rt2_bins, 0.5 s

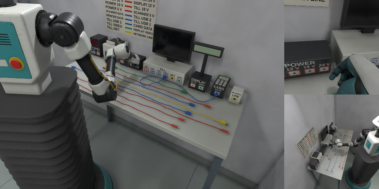R 516 -369 75, 43 24 -87, 49 -87 0, 20, tips 15 23 124, 15 71 126, 7 43 74, -10 40 66, -21 39 60. Base. Camera -674 -466 695, 81 1 -59, 3 -100 3

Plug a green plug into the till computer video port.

0 157 187 120 129 127 202 203 128 128 128 128 128 128 128 128 128 128 128 128 128 128 128 128 128 128
